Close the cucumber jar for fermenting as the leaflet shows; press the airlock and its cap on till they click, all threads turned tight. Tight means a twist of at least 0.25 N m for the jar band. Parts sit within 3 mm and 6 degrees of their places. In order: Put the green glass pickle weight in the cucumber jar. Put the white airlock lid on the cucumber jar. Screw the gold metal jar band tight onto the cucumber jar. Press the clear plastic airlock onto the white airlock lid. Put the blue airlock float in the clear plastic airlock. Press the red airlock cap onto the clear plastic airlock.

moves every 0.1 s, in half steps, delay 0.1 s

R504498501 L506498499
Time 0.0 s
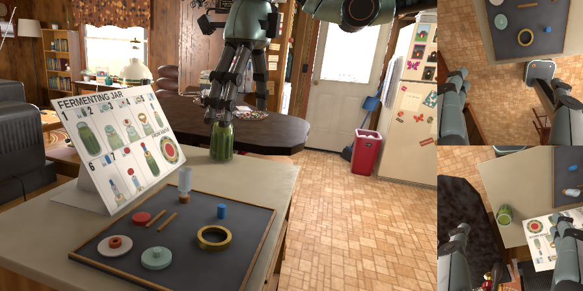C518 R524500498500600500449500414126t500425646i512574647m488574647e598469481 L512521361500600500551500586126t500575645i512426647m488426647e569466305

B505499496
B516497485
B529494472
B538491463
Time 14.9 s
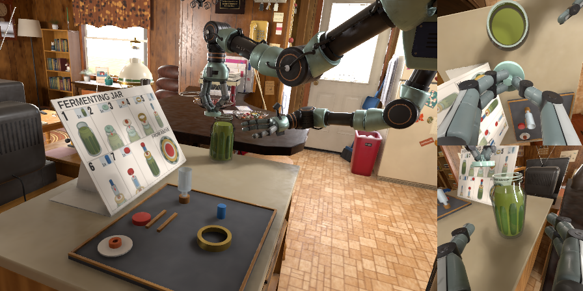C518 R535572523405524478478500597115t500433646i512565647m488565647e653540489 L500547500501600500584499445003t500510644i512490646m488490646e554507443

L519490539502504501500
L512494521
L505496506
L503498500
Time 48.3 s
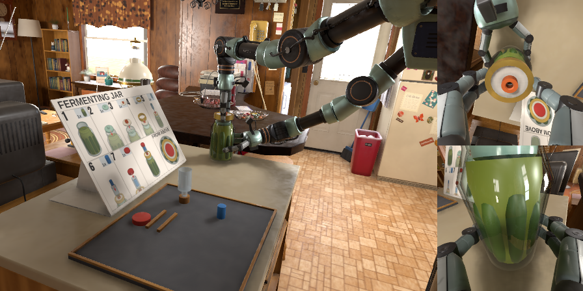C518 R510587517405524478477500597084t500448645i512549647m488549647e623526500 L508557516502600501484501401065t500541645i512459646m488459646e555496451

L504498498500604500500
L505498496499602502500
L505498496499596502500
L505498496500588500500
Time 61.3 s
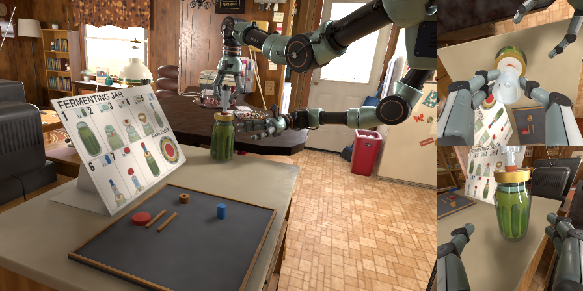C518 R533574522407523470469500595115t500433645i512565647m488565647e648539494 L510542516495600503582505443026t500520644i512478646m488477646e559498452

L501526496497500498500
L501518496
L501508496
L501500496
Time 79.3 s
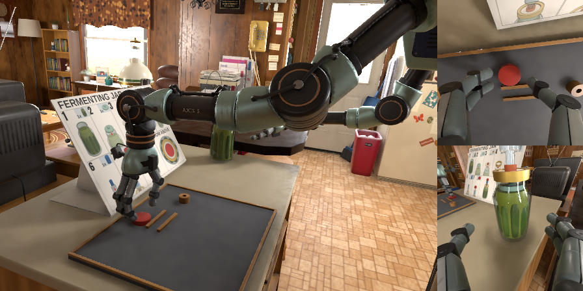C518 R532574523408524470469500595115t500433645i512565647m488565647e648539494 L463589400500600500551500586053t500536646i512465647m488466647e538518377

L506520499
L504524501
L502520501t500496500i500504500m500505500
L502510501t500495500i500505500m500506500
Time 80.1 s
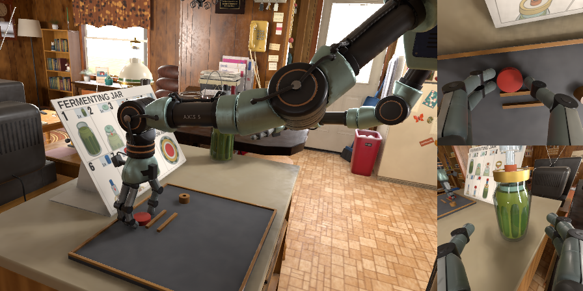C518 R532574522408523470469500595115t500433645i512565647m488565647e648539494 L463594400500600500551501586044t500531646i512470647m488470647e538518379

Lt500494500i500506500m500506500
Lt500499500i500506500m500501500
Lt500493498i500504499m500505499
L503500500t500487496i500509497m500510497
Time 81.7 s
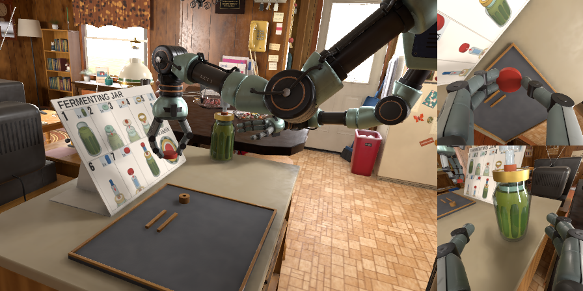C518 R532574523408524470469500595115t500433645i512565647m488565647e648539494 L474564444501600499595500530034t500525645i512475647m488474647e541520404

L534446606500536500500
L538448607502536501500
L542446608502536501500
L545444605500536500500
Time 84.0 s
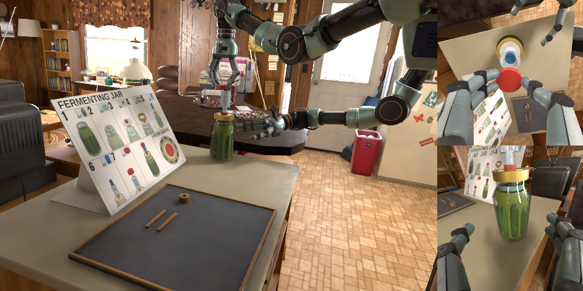C518 R532574523407523470469500595115t500433645i512565647m488565647e648539494 L505529510500600500582500443034t500525645i512475647m488474647e554494452

hold
L508498506
L514500515499500502500
L521500525498500503500
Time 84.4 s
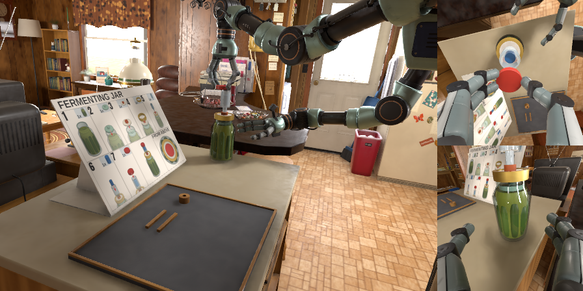C518 R532574523407523470469500595115t500433645i512565647m488565647e648539494 L506529511500600500582500443034t500525645i512475647m488474647e555493452

L526502529
L517508520499500502500
L510512507
L504514498
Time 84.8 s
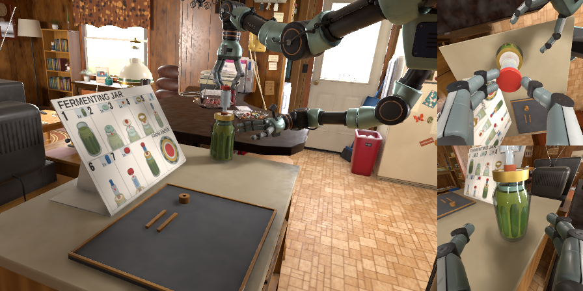C518 R532574523407523470469500595115t500433645i512565647m488565647e648539494 L510531517498600498582500443034t500525645i512475647m488474647e557491455

L501512496
L501506496
hold
hold
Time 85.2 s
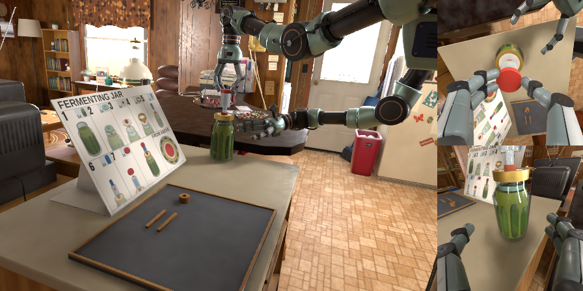C518 R532574523408523470469500595115t500433645i512565647m488565647e648539494 L510533517498600498582500443034t500525645i512475647m488474647e557492455

hold
hold
L502504497t500480493i500516495m500516495
L502512497t500472488i500522492m500523492
L502516497t500471487i500523492m500524492
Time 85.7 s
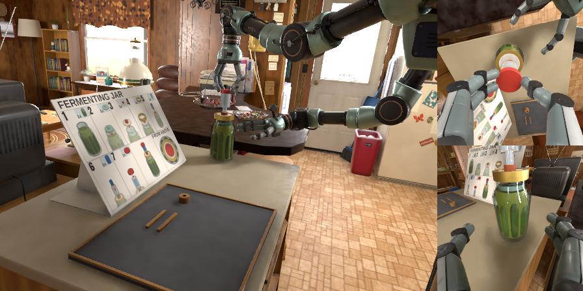C518 R532574523407523470469500595115t500433645i512565647m488565647e648539494 L510534517498600498582501443033t500525645i512475646m488474646e557492454

L502520497t500470487i500523492
L502520497t500471487m500524492
L502516497
L502510497
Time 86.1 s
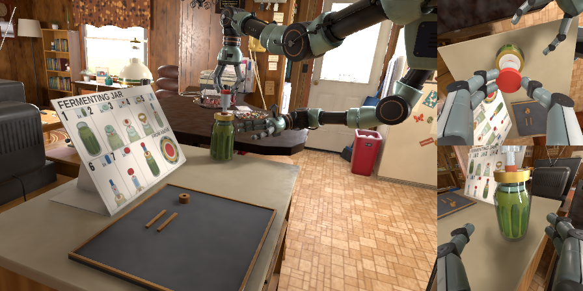C518 R532574522407523470469500595115t500433645i512565647m488565647e648539494 L510534517497600499582502443033t500525645i512475646m488474646e557492454

L502504497
L502496497
L502492497
L502492497
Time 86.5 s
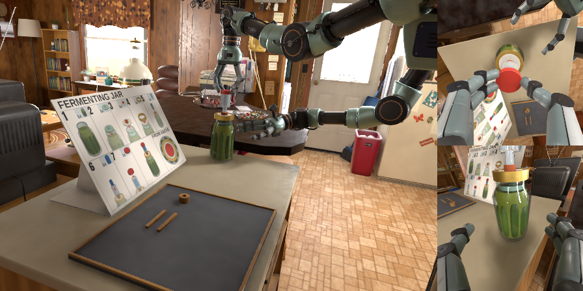C518 R532574523407523470469500595115t500433645i512565647m488565647e648539494 L510534517498600498582501443032t500525645i512475646m488474646e557492454

hold
hold
L502496497t500485495i500512497m500513497
L502498497t500501500i500501500m500501500
Lt500502500i500499500m500499500
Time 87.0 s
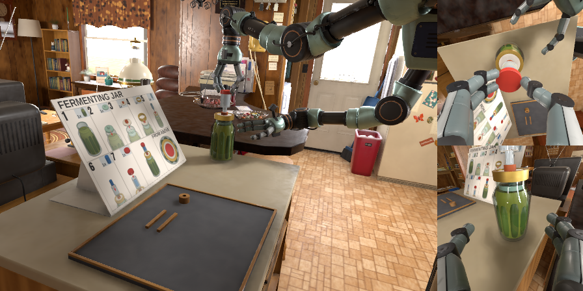C518 R532574523407523470469500595115t500433645i512565647m488565647e648539494 L510534517498600498582501443034t500526645i512475647m488474647e557492454

Lt500502500i500497500m500497500
Lt500502500i500497500m500496500
Lt500507500i500492500m500492500
Lt500508500i500492500
Li500494500m500496500
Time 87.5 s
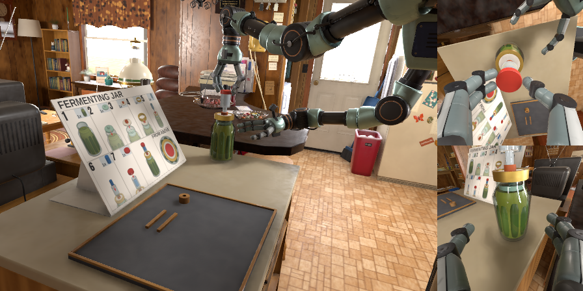C518 R532574523407523470469500595115t500433645i512565647m488565647e648539494 L510534517498600498582501443042t500530645i512471647m488469647e557492454

hold
L502494497
L502480497
L496470492
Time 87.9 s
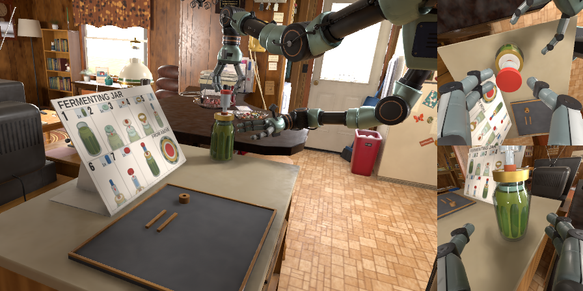C518 R532574523407523470469500595115t500433645i512565647m488565647e648539494 L510533517498600498582500443053t500536645i512465647m488465647e557491455

L485468484501500498500
L465472467502500497500t500508500i500493500m500492500
L439476448502502497500t500513500i500487500m500486500
L423478436t500512500
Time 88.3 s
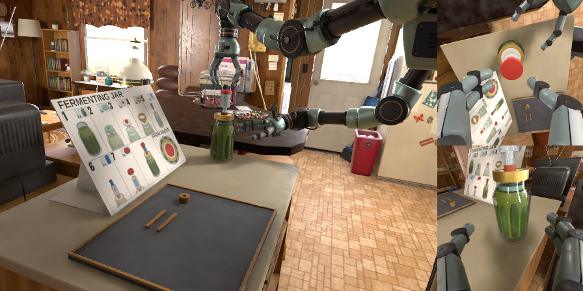C518 R532574523407523470469500595115t500433645i512565647m488565647e648539494 L504527512499600499582500443060t500539645i512462647m488462647e551490452

L421480435500500500500
L435482443
L451486455499498502500
L471490469498498503500i500499500
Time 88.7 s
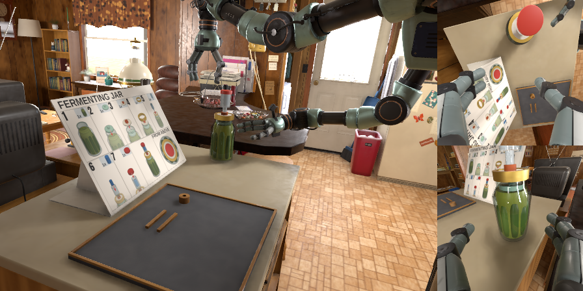C518 R532574523408523470469500595115t500433645i512565647m488565647e648539494 L489523501500600499582500443079t500549645i512453647m488452647e543487447

L484492481
L494496491
L500498497499500502500
L502498497
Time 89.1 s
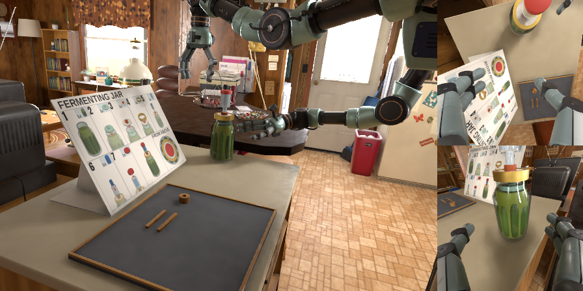C518 R532574523407523470469500595115t500433645i512565647m488565647e648539494 L484522497499600498582500443080t500549645i512452647m488452647e540486444

hold
hold
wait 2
L506498499
hold
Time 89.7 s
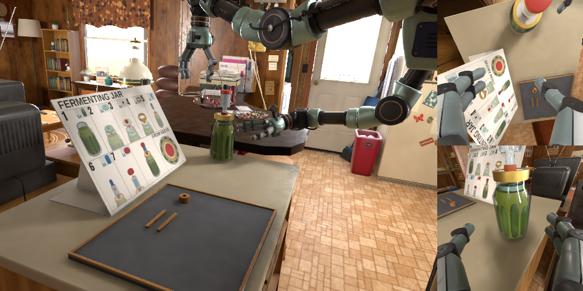C518 R532574523408523470469500595115t500433645i512565647m488565647e648539494 L484522497498600498582500443080t500549645i512452647m488452647e541486445

hold
hold
hold
hold
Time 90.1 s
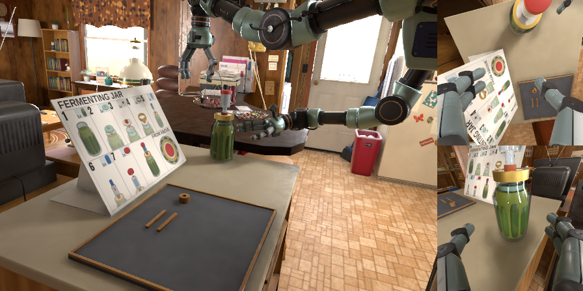C518 R532574523407523470469500595115t500433645i512565647m488565647e648539494 L484522497498600498582500443080t500549645i512452647m488452647e541486445

hold
hold
hold
hold
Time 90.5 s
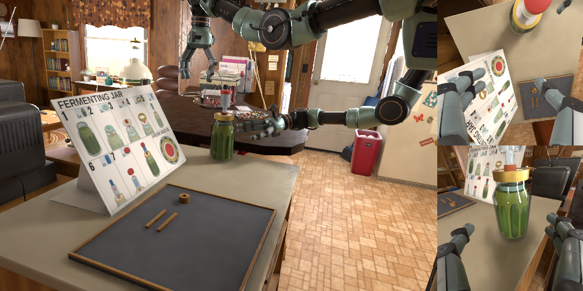C518 R532574523407523470469500595115t500433645i512565647m488565647e648539494 L484522497498600498582500443080t500549645i512452647m488452647e541486445

done
